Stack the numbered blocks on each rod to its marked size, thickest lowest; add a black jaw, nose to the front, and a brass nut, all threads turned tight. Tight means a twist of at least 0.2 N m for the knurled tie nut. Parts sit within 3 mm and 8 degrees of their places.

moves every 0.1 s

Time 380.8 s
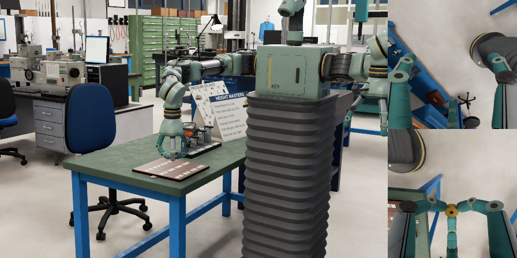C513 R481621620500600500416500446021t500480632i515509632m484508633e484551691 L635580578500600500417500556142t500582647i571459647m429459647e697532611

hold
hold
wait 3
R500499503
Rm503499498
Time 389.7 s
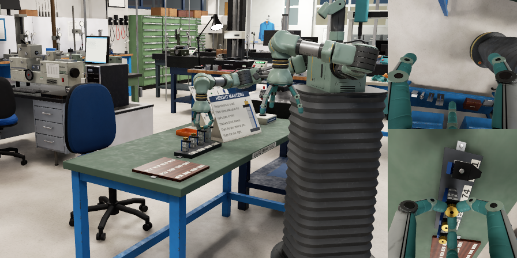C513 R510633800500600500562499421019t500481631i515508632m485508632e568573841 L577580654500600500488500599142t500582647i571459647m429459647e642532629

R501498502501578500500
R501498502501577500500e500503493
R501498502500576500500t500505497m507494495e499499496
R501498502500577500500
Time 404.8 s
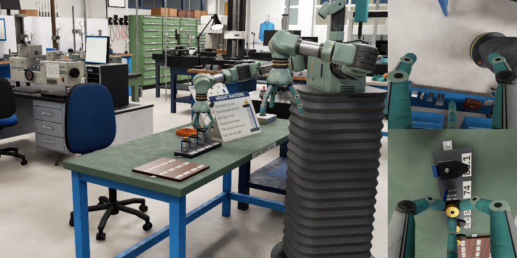C513 R510633800500600500545500411030t500477633i520511633m480511632e566564842 L577580654500600500488500599142t500582647i571459647m429459647e642532629

R502498501500425500500
R501498501500425500500
R501498501500425500500
R501499501500424500500
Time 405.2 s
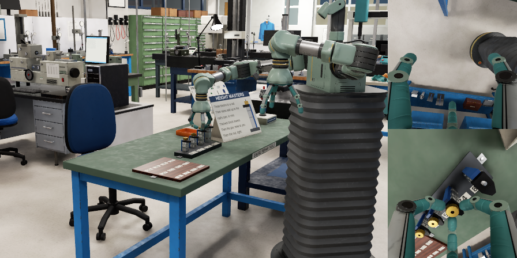C513 R510633800500600500593500463030t500477633i520511633m480511632e565560842 L577580654500600500488500599142t500582647i571459647m429459647e642532629

R502499501500424500500
R502499501500424500500
R502499501500425500500e499497496
R501498501500425500500
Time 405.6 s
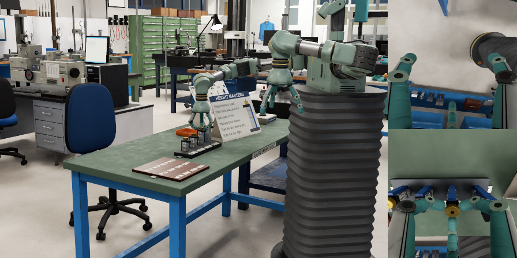C513 R510633800500600500590500544030t500477633i520511633m480511632e565557842 L577580654500600500488500599142t500582647i571459647m429459647e642532629

R501498501500425500500
R501498501500425500500
R502499501500424500500
R501499501499424500500
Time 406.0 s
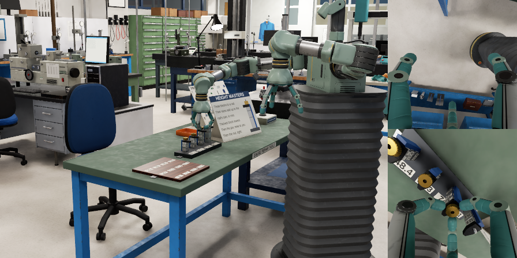C513 R510633800500600501518500598030t500477633i520511633m480511632e565556842 L577580654500600500488500599142t500582647i571459647m429459647e642532629

R501499502500424500500
R501499502500425500500
R502499502500425500500
R502498501500425500500
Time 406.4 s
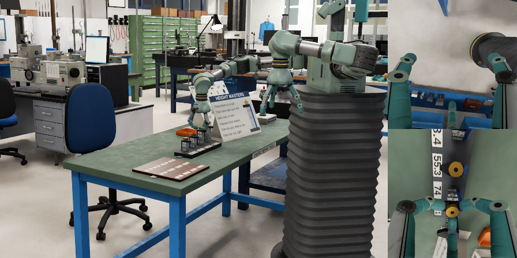C513 R510633800500600500439500579030t500477633i520511633m480511632e564553841 L577580654500600500488500599142t500582647i571459647m429459647e642532629

R501498501500424500500
R501499501500433500500t500505500i495498500m504498500
R501499501500456500500
R502499501500487500500t500505500i495497500m504498500
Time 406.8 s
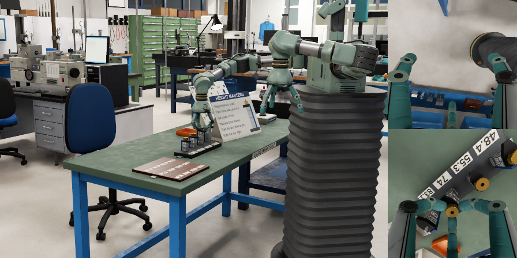C513 R510633800500600500402500518024t500480633i517510633m482510632e564552841 L577580654500600500488500599142t500582647i571459647m429459647e642532629

R501498501500525500500t500500499i499499499m501500499
R501498502500553500500t500503497i496497496m505497496
R501499502500571500500t500506495i492495493m509495493
R502499501500578500500t500507496i491495494m509494494
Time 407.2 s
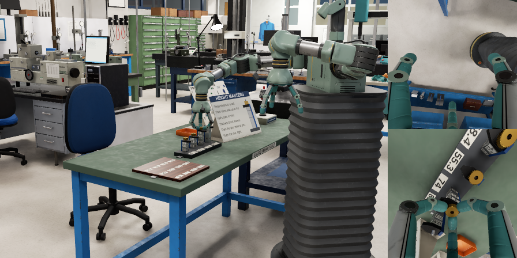C513 R510633800500600500417500555020t500482632i516508631m485509631e564552841 L577580654500600500488500599142t500582647i571459647m429459647e642532629

R502498501500580500500t500507496i490495494e501510498
R502498501499581500500t500507497i491496495m508494496
R502498501500581500500
R502498501500581501500i491496495m508494495
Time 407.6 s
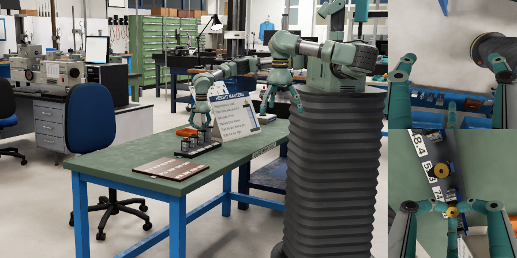C513 R510633800500600500490500600019t500482632i515508631m485509631e564555842 L577580654500600500488500599142t500582647i571459647m429459647e642532629

R501499501500581500500
R501499501500581501500
R501499501500581500500t500506497m507494495
R501499501500581500500t500505497
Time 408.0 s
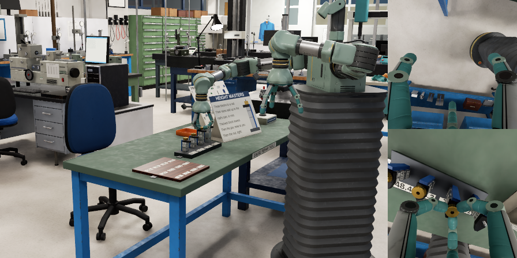C513 R510633800500600500571500570019t500482632i515509631m485509631e565557842 L577580654500600500488500599142t500582647i571459647m429459647e642532629

R501499501500581500500i492496496m506494496
R501499501500581500500i492497496
R501499501500581500500e501513496
R501499501500581500500
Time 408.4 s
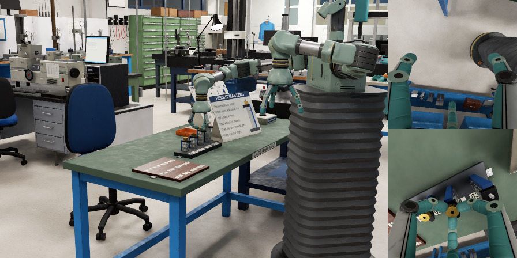C513 R510633800500600500599500489019t500482632i515509632m485509632e565560842 L577580654500600500488500599142t500582647i571459647m429459647e642532629

R501499501500581500500i493496496
R501499501500581500500
R501499501500581500500m506495496
R501499501500581500500
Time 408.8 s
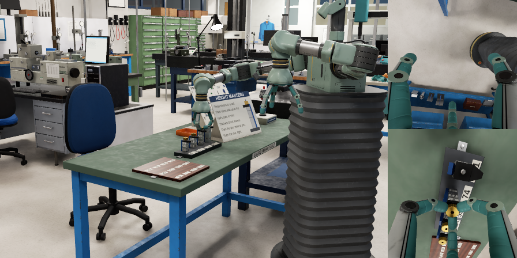C513 R510633800500600500553500415019t500482632i515509632m485509632e566564843 L577580654500600500488500599142t500582647i571459647m429459647e642532629

R501499501500581500500
R501499501500581500500
R501499501500581500500
R501499501500581500500
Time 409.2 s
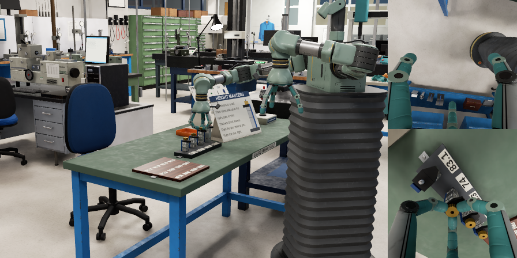C513 R510633800500600500479500402019t500482632i515509632m485509631e567567842 L577580654500600500488500599142t500582647i571459647m429459647e642532629

R501499501500581500500e503516492
R501499501500572500500t500503499i495498498m503496498
R501499501500550500500t500501500i499500500m501499500
R502499501500527500500t500499500i501501500m499501500
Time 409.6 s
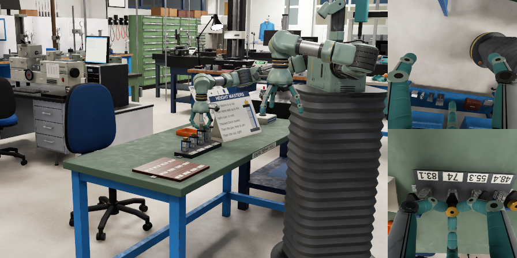C513 R510633800500600500413500451020t500482632i515508632m485509632e568571841 L577580654500600500488500599142t500582647i571459647m429459647e642532629

Rt500498500i502501500m498502500
Rt500497499i503502499m497502499
hold
Ri502501500m498500500
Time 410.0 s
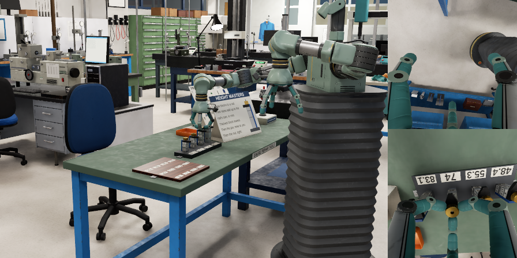C513 R510633800500600500406500465026t500479632i518510632m482511631e568572841 L577580654500600500488500599142t500582647i571459647m429459647e642532629

Ri501501501m499500501
R501498501500498500500t500498501i502501501m498501501
R501498501500481500500
R501498501500459500500i501501500
R501498501500440500500
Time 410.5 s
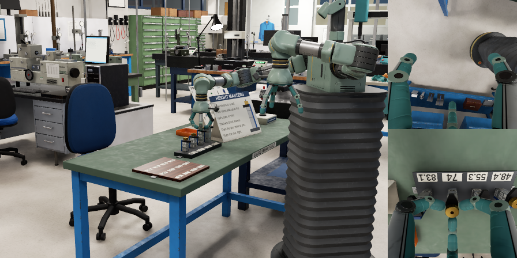C513 R510633800500600500413500450031t500476633i520511633m480512632e568571841 L577580654500600500488500599142t500582647i571459647m429459647e642532629

R501498502499430500500
R501498502499426500500
R501498502500425500500
R501498501500425500500
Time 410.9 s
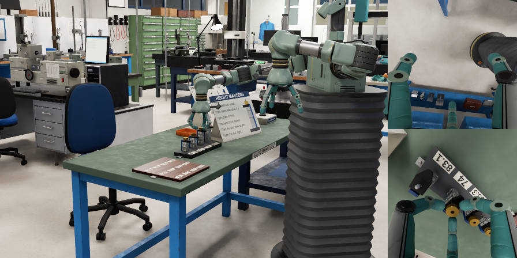C513 R510633800500600500464500407031t500476633i520512632m480512632e567567842 L577580654500600500488500599142t500582647i571459647m429459647e642532629

R502499501500425500500
R501499501500425500500
R502499501500425500500
R501498501500424500500
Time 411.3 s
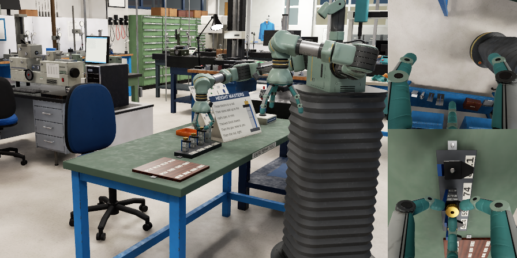C513 R510633800500600500554500416031t500476633i520512632m480512632e566563842 L577580654500600500488500599142t500582647i571459647m429459647e642532629

R502498501500424500500
R502498501500424500500
R502498501500425500500
R501499501500425500500
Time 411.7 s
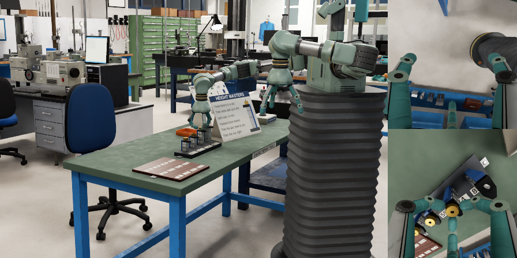C513 R510633800500600501599500483031t500476633i520512632m480512632e565560842 L577580654500600500488500599142t500582647i571459647m429459647e642532629

R501499501500425500500
R501499501500424500500
R502499501500424500500
R501498501499424500500
